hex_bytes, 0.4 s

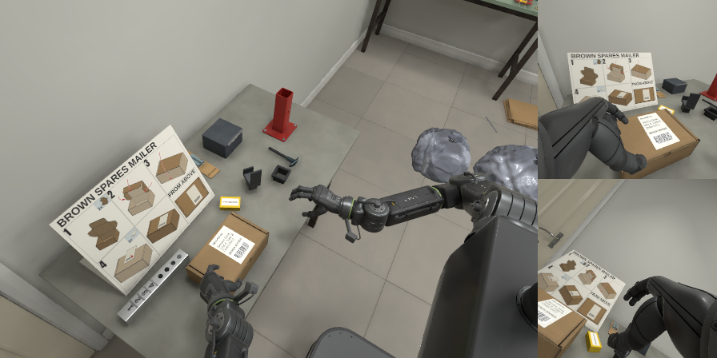R 142 766 509, -70 69 18, -60 -71 37, 53, tips 13 6 104, 20 72 105, 5 72 105, -9 34 55, -18 33 50. L -45 785 309, 34 74 58, 86 1 -51, 35, tips 12 -6 104, 13 -73 105, 5 -36 63, -8 -34 56, -18 -33 50. Base. Camera 975, 6 79 61, 100 -7 0

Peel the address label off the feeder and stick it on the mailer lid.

7F48048028008008005608008008008008008008008008008008008008008008007F57FE7FC8008008008F8800800800800800800800800800800800800800800800800800800
